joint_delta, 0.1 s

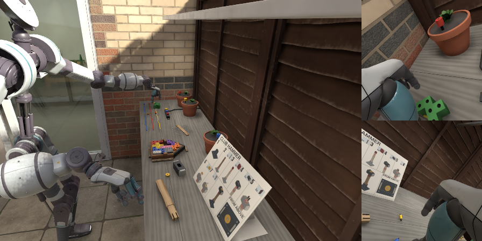R joints -18 46 17 121 -4 -54 58, 518 -600 950, 37 -28 -88, 76 -46 47, 36, tips 22 19 153, 22 96 155, 8 54 93. L joints 48 47 -19 42 29 -50 31, 740 821 849, 1 2 -100, -69 -73 -2, 67, tips 21 2 153, 21 -118 155, 9 -54 93. Torso joints 561. Base. Camera 570 -1225 1571, 19 89 -42, 98 -20 2

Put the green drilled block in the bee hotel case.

R500500500500500500500501t500500500m500500500 L501498500493504507491501t500500500i500500500m499500500 B500500500
